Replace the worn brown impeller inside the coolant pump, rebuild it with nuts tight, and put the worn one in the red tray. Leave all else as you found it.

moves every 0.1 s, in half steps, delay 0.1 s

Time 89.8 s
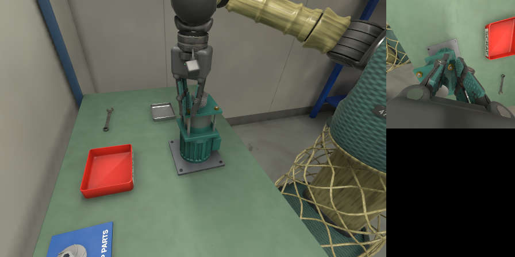C538 R502563348500600501404499527016e525504466

R500498500500544500500
R502498500500580500500e502490500
R502498498500598500500
R500500500500602500500e504488502
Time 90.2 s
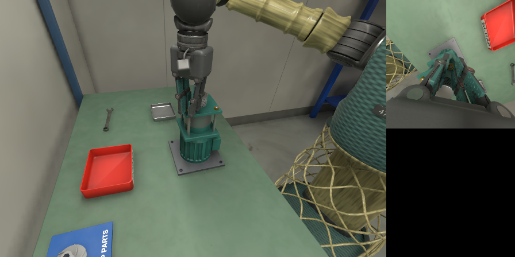C538 R502563348500600501422499562016e526501466

R500500500500602500500
R500500500500604500500e504488500
R502498498500606500500
R502500498500606500500e504486498
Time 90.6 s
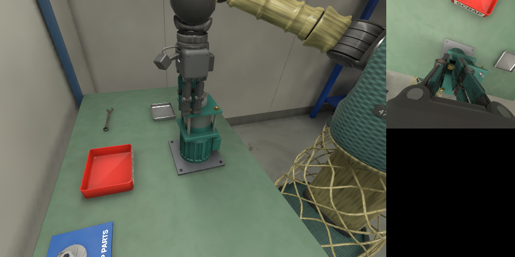C538 R502564348500600501488500599016e527498466

R502498500500606502500
R502500500502606500500e504484498
R500498500500606500500
R500500498500606500500e504486498
